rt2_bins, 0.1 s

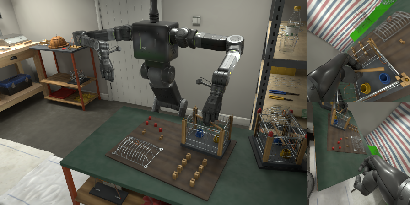R 398 -68 224, 0 0 -100, 61 79 0, 4, tips 17 33 106, 18 61 108, 6 43 74, -10 40 66, -22 39 59. L 433 559 136, 0 1 -100, -100 0 0, 0, tips 15 -42 124, 24 -50 126, 6 -50 124, -10 -43 56, -22 -42 51. Base. Camera 1352 854 757, -74 -48 -47, -53 85 -4

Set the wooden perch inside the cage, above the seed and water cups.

0 128 128 128 128 128 128 245 128 128 128 128 128 128 128 128 128 128 128 128 128 128 128 128 128 127 127 127 134 255 128 128 128 128 128 128 128 128 128 128 128 128 128 128 128 128 128 128
